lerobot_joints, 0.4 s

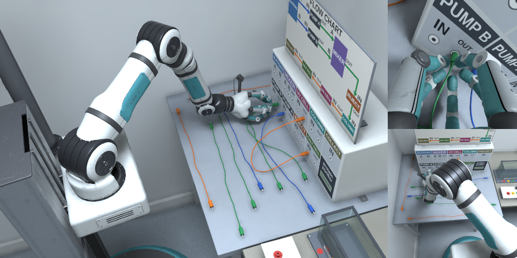R joints -36 61 99 48 -55 92, 700 276 57, 93 -8 -35, -18 -95 -27, 23, tips 0 -20 145, 18 -6 145, 11 15 145, -11 16 145, -18 -6 145. Torso joints 714. Camera 163 -771 1170, 16 68 -72, 94 -33 -10
{"j1.pos": -35.9, "j2.pos": 61.4, "j3.pos": 99.2, "j4.pos": 47.7, "j5.pos": -55.5, "j6.pos": 91.6, "grip.pos": 14, "thumb_x.pos": 0.0, "thumb_y.pos": -19.6, "thumb_z.pos": 145.1, "index_x.pos": 18.4, "index_y.pos": -6.1, "index_z.pos": 145.3, "middle_x.pos": 11.2, "middle_y.pos": 15.2, "middle_z.pos": 145.0, "ring_x.pos": -11.3, "ring_y.pos": 15.6, "ring_z.pos": 145.3, "little_x.pos": -18.2, "little_y.pos": -6.0, "little_z.pos": 145.1, "t1.pos": 714.5}

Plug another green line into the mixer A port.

{"j1.pos": -34.6, "j2.pos": 51.2, "j3.pos": 104.0, "j4.pos": 52.7, "j5.pos": -36.1, "j6.pos": 82.3, "grip.pos": 18, "thumb_x.pos": 0.0, "thumb_y.pos": -22.2, "thumb_z.pos": 146.3, "index_x.pos": 20.4, "index_y.pos": -6.9, "index_z.pos": 146.0, "middle_x.pos": 13.1, "middle_y.pos": 17.8, "middle_z.pos": 146.8, "ring_x.pos": -12.6, "ring_y.pos": 17.4, "ring_z.pos": 146.5, "little_x.pos": -20.2, "little_y.pos": -6.4, "little_z.pos": 146.2, "t1.pos": 714.4}
